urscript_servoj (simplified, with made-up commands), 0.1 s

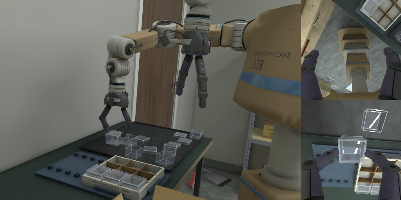R joints 91 30 -110 66 -72 8 -17, 469 -329 106, 0 0 -100, -82 58 0, 48, tips 0 -31 146, 0 34 146. L joints 123 -3 -101 91 -77 32 -86, 344 39 314, 0 0 -100, 0 -100 0, 126, tips 0 75 146, 0 -74 147. Torso joints 561. Base. Camera 600 659 422, -25 -95 -19, -97 24 8
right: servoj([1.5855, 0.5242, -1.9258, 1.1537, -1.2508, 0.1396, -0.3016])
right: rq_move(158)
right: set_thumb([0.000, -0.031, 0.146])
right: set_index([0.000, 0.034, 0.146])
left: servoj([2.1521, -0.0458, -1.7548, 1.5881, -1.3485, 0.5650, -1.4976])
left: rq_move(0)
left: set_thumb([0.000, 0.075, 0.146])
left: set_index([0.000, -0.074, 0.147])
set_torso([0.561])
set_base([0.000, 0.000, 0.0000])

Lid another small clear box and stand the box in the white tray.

right: servoj([1.5750, 0.3800, -1.9155, 1.0845, -1.2529, 0.1511, -0.2057])
right: rq_move(188)
right: set_thumb([0.000, -0.008, 0.138])
right: set_index([0.000, 0.001, 0.135])
left: servoj([2.1528, -0.0468, -1.7542, 1.5871, -1.3487, 0.5658, -1.4974])
